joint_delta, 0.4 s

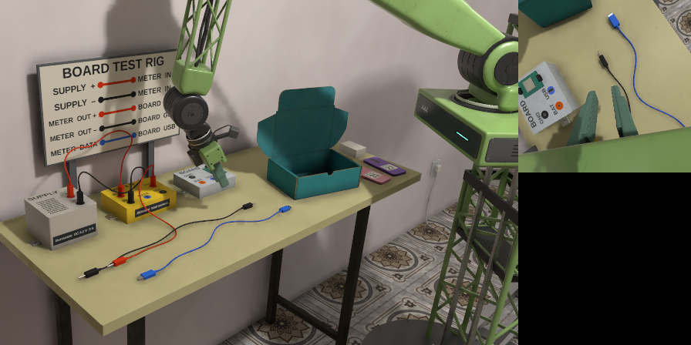R joints 1 60 110 -17 37 -3, 707 -49 883, -43 -17 -89, -32 95 -3, 23. Torso joints 857. Base. Camera 879 1272 1502, -18 -90 -40, -98 16 8

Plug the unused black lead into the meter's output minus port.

R466536474420628498500 B500500500
